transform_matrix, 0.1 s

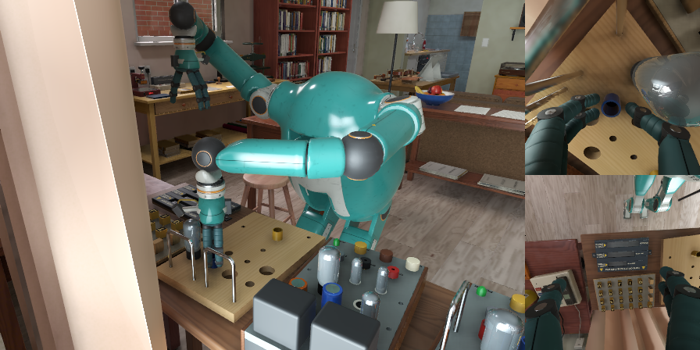R 363 -299 320, 0 0 -100, 0 100 0, 126, tips 0 -75 146, 12 74 147, -12 74 147. L 583 45 45, 3 3 -100, -66 -75 -4, 35, tips 0 27 145, 12 -25 146, -12 -26 146. Base. Camera 1058 603 520, -70 -61 -36, -66 75 1
right matrix: -1.000 0.000 0.003 0.363 0.000 1.000 0.001 -0.299 -0.003 0.001 -1.000 0.320; gripper: 0.126; thumb: 0.000 -0.075 0.146; index: 0.012 0.074 0.147; middle: -0.012 0.074 0.147
left matrix: 0.746 -0.665 0.029 0.583 -0.666 -0.746 0.034 0.045 -0.001 -0.045 -0.999 0.045; gripper: 0.035; thumb: 0.000 0.027 0.145; index: 0.012 -0.025 0.146; middle: -0.012 -0.026 0.146
base: 0.000 0.000 0.000

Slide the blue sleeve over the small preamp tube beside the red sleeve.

right matrix: -1.000 0.000 0.002 0.363 0.000 1.000 0.000 -0.299 -0.002 0.000 -1.000 0.320
left matrix: 0.747 -0.665 0.029 0.582 -0.665 -0.746 0.034 0.045 0.000 -0.045 -0.999 0.044; gripper: 0.034; thumb: 0.000 0.024 0.145; index: 0.012 -0.024 0.146; middle: -0.012 -0.023 0.146
